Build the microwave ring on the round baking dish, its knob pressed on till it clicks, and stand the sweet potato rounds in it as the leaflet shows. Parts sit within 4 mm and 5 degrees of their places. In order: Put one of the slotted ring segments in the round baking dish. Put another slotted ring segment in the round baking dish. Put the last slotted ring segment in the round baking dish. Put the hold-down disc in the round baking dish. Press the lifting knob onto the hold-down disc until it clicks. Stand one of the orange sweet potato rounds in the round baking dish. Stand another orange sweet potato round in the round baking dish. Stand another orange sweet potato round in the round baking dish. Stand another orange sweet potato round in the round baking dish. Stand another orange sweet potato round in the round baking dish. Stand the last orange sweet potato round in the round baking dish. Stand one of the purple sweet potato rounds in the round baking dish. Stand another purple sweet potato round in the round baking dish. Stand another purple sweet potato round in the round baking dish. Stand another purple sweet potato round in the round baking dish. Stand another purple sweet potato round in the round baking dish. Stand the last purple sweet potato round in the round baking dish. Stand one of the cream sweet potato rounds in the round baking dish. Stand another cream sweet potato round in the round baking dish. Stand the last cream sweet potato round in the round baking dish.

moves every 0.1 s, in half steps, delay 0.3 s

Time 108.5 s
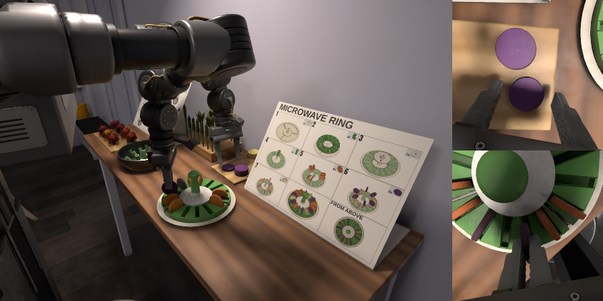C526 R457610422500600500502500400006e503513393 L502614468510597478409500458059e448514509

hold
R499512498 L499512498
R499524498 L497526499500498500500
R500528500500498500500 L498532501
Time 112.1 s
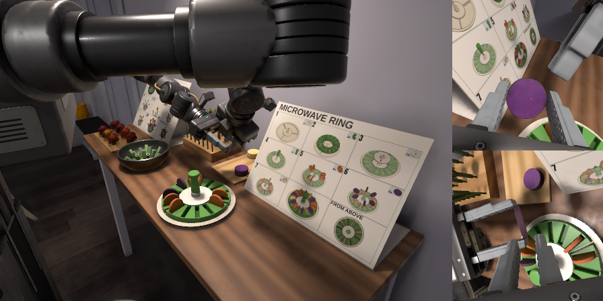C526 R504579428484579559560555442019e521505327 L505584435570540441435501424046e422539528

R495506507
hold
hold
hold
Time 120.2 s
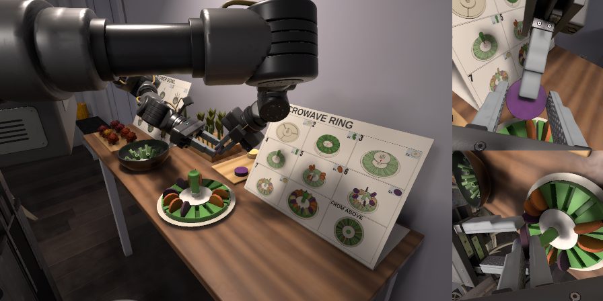C526 R494584428436571530564571470006e521509350 L495583428584539461458500409046e420554521

R512486492502496495500 L487496506501498506500
R522476485504492489500 L478492513500496513500
R516482479506486481500 L485500523502496521500
R503498474507480474500 L502514530502494526500
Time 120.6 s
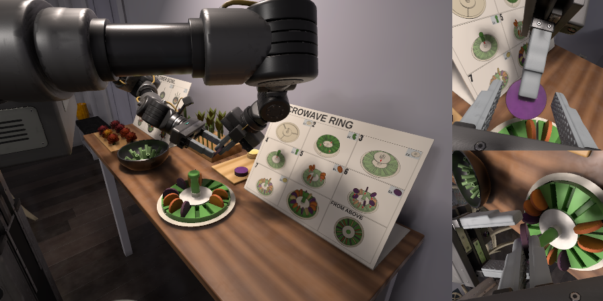C526 R495584428436571530564571470006e521509350 L495583428584539461458500409060e420554521

R496510473507476470500 L516522537503490530500
R492514475506474471500 L523526538502488532500
R488516475504474471500 L528528540504488531500
R484516477504474471500 L530528539504488531500
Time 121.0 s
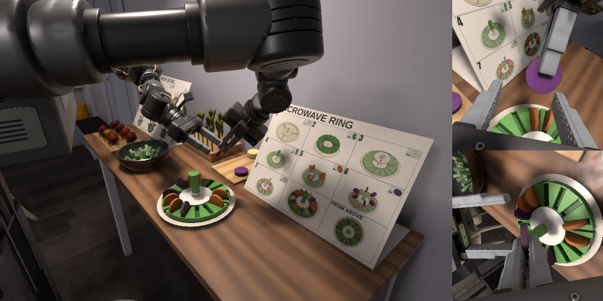C526 R497581425441576527573564478006e521502347 L492583432580548464461496408060e424542525

R483518475504474471500 L530528539504486531500e548432472
R483518475502472472500 L531530540504486531500e542444468
R483520475500472473500 L532530538506486530500e538462468
R482522478498470474500 L532532538508484530500
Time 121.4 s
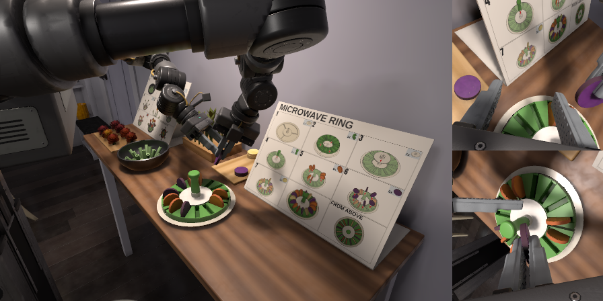C526 R495585419456588520589545498006e520497347 L498590441569567472471490405060e435525522

R483522479498470474500 L531530536508484530500
R484524477497470472500 L531532536507484528500
R484526477497470475500 L528532535509484527500
R484532477495470476500 L528536533509484527500
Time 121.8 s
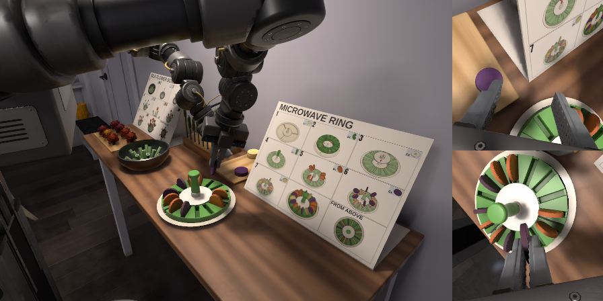C526 R491589414471595513595526518006e519493351 L505596449555581482484489402060e443516515

R485546478493472477500 L523540529509484527500
R487558482491472478500 L517546525510484524500
R492564488494478483500 L508546516510486520500
R498560496497488490500e491540536 L501542506507490514500
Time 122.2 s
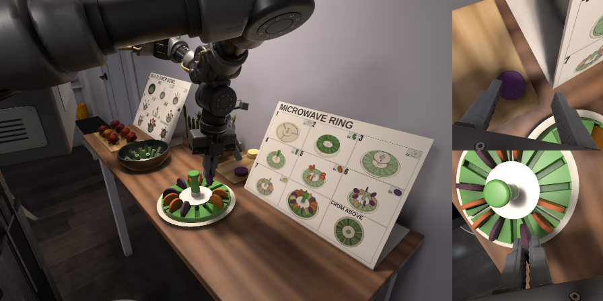C526 R488595409488599506592509538006e518493358 L512603456539592492498493400060e450515506

R499538498 L498526501
L500508500503498501500
R500500500500500500500
hold
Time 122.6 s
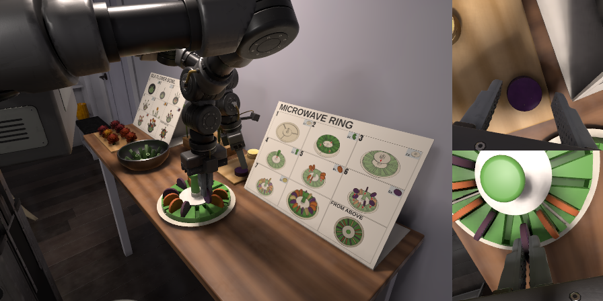C526 R486608407500600500586500552006e516500369 L514613460525597501508499400060e456519496

hold
L500500500
R498506501 L500504500
R497516504 L498514501
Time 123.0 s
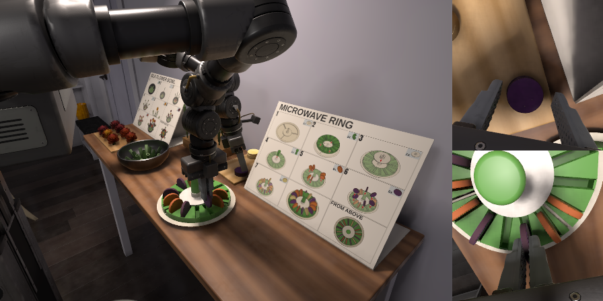C526 R486610407500600500585500552006e516501369 L514614460524597502509500400060e456520495

R497524504 L498522501
R499528503e503534501 L498524501
R498522501e503528496 L500518500
R499510498e503514496 L499508498
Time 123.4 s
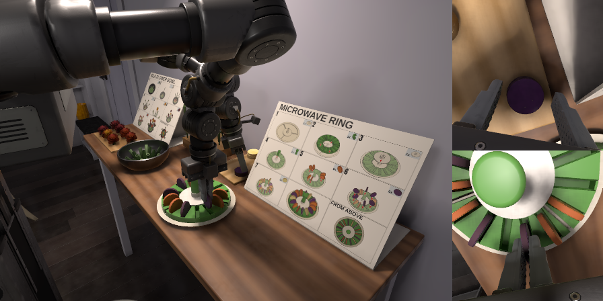C526 R486611407500600500585500552006e515503370 L514615460524597503509500400060e456521495

R500502500
hold
R498498501500500500514 L501498502498500501484
hold
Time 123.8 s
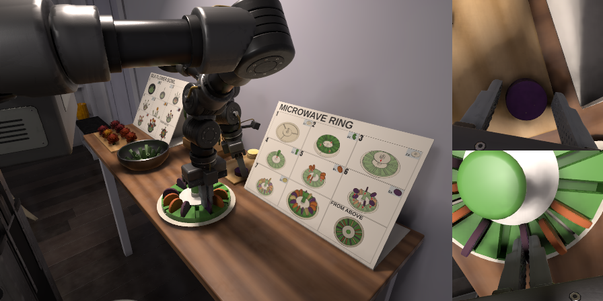C526 R486616407500600500585500552006e516508370 L514619460524597502509500400060e456523494

R500500500 L500500500500500500500
hold
R500488500 L500490500499502498500
R500466500501504502500 L499470498498504496500
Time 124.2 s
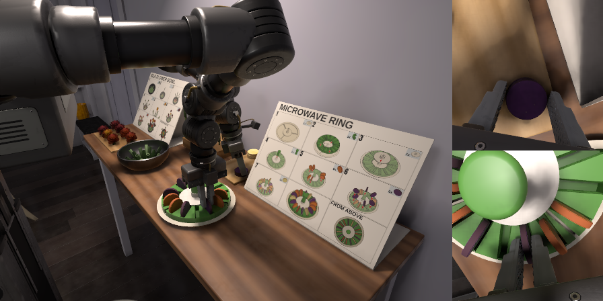C526 R486616407500600500585500552018e516508370 L514619460524597502509500400047e456524494

R502448504504512505500 L496454493495508494500
R504440509506520508500 L489446483489514487500
R510442511506528513500 L484450477487520482500
R513450514507532514500 L481456471486524480500
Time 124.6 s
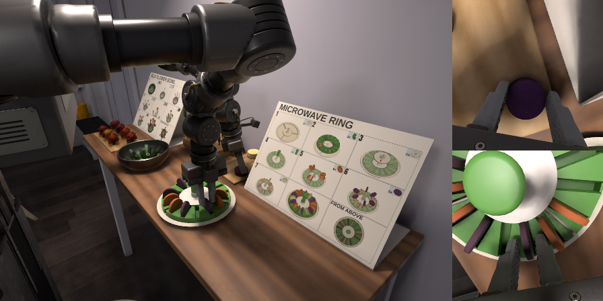C526 R486613407499600500586500551020e516505369 L514616460525597501508499400045e455522496

R514458515507532514500 L481466469485524478500e465490551
R515462517507532514500 L480468468487522478500e464494549
R515464517505532515500 L478470469489522477500
R513466514506532517500 L477472467488522475500
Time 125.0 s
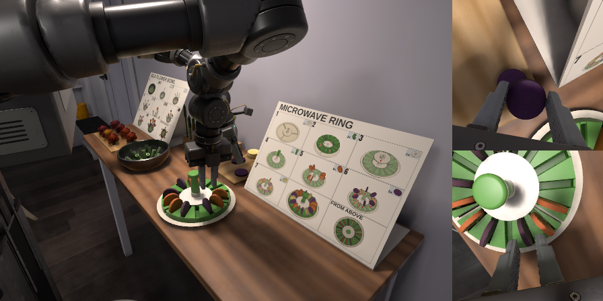C526 R488601409492600506594505534020e518498360 L511606455535593489494491401045e450517506

R514466515504532518500 L478472469488522475500
R514468515504532518500 L478474469489520474500
R514470515503530519500 L478472469489520472500
R514470515503530519500 L477474467490520471500
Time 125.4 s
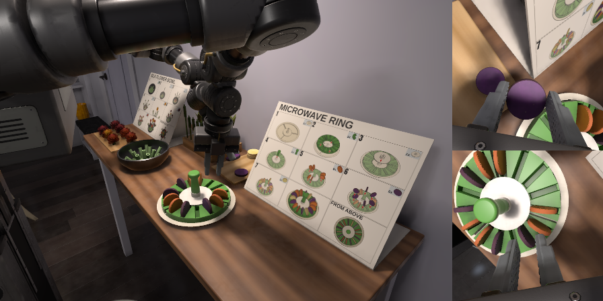C526 R491593413483598514598515512020e520496352 L506599449548584474475484404045e442518516

R514470515501530520500 L478472469490518471500
R512472516501530520500 L478472469490518471500
R512474516501530520500 L478474469492516470500
R512474519499530521500 L478474469494516470500
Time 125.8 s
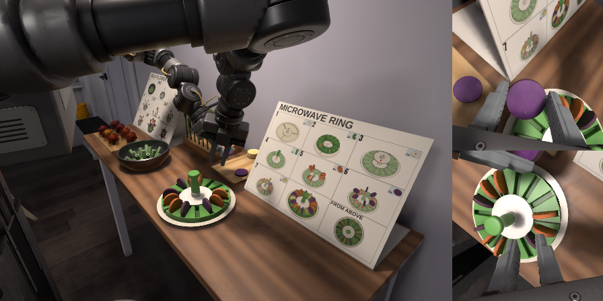C526 R494587416475595520596527493020e520496345 L502594443557573462460484410045e434523524

R512476519499530521500 L480474468493514468500
R508480521500528522500 L480474468493514468500
R502492521498526523500e501514497 L488482470493512472500
R495506527495526522500 L501490475495508476500
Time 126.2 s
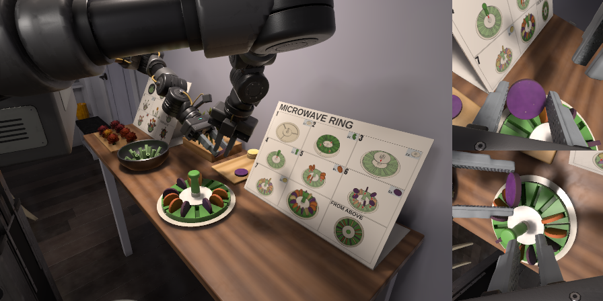C526 R497580420466590528586542469020e521497341 L496588435566555449445490417045e426532528

R487522529498522519500 L506498481497504484500
R479536526499514512500
R479536517498508505500 L501500497
hold
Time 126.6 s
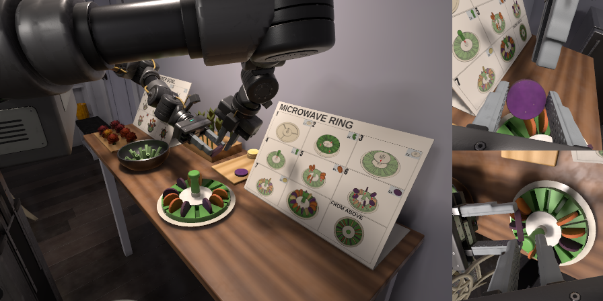C526 R498578424458584534569554452020e521500341 L494584429571539441437499423045e420543528

hold
hold
R500500500
R500500500500500500487
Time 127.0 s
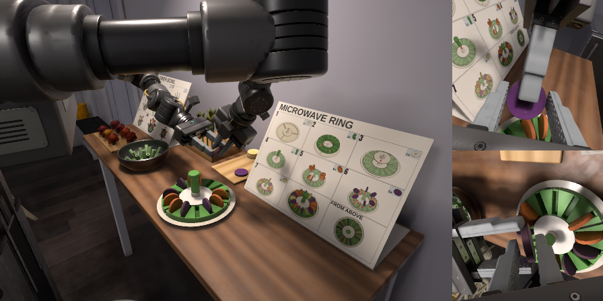C526 R494584428456582536563557447020e521507343 L495584428572536441436500423045e419545527

hold
hold
hold
hold
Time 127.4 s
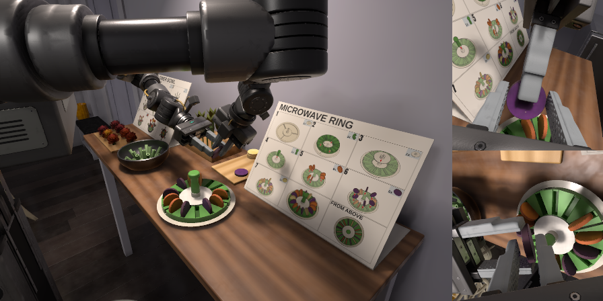C526 R494584428456582536563557447020e521506343 L495584428572536441436500423045e419545527

R500500500502500499497
L500500500500500500514
hold
R498500501501500502507
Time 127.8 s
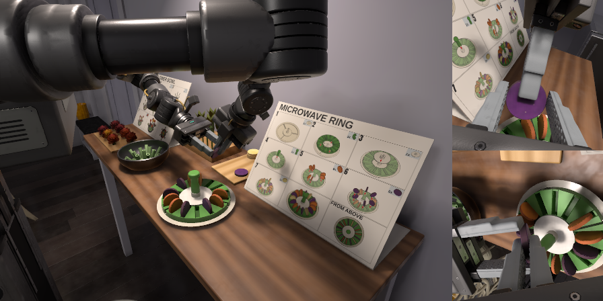C526 R494584428456582536563557447007e521506343 L494584428572536441436500423046e419545527

hold
R505492496497502499500 L494498505501500502500
R514476488494504496500 L484494517504500505500
R517474485488510495500 L485500529511500513500e501452520
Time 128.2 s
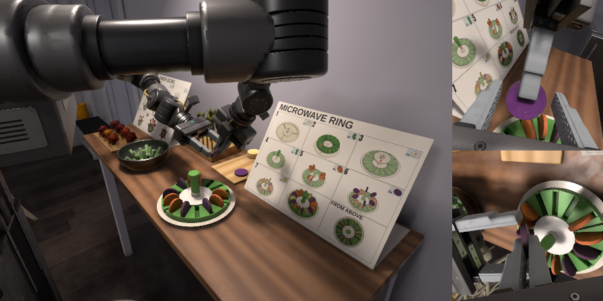C526 R494584428456582537563557448005e521507343 L495584428572536441436500423060e419545527

R513488489480516492500 L500512540514500520500e519432515
R504508494475520490500 L520524546517498525500
R500520500474524488500 L532534547519498529500
R496524502475524486500 L538534546520498528500
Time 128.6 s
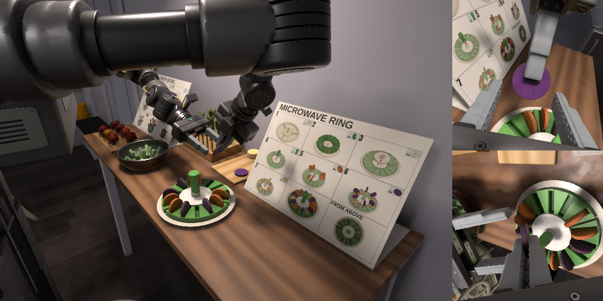C526 R496581426459584535562554443005e521503342 L492583431570541442436500423060e419540529

R494526501475524486500 L539536548520496528500
R494526501477526485500 L538536546521496525500
R493530504479526484500 L540536545521496525500
R493534504479526484500 L539538543520496528500
